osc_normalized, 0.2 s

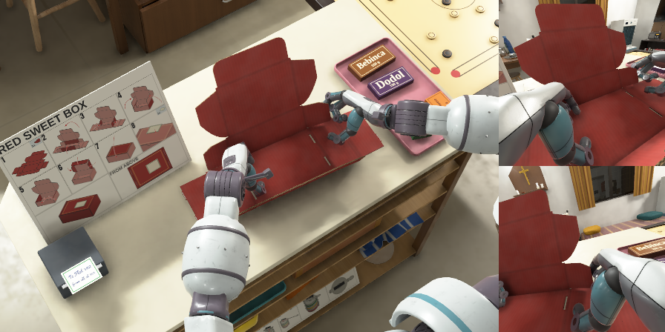R 746 -112 20, 24 66 -71, 94 -33 1, 35, tips 23 20 139, 23 96 141, 8 54 93. L 729 125 9, -11 -43 -90, -97 25 0, 35, tips 24 -20 139, 23 -96 141, 9 -54 93. Base. Camera -32 662 1627, 42 -29 -86, -55 -84 1

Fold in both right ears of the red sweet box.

[-0.140, 0.068, 0.029, 0.003, -0.002, 0.138, 0.43, 0.000, 0.000, 0.000, 0.000, 0.000, 0.000, 0.000, 0.000, 0.000, 0.000, 0.000, 0.000, 0.000, 0.000, 0.000, 0.42, 0.000, 0.000, 0.000, 0.000, 0.000, 0.000, 0.000, 0.000, 0.000, 0.000, 0.000, 0.000]
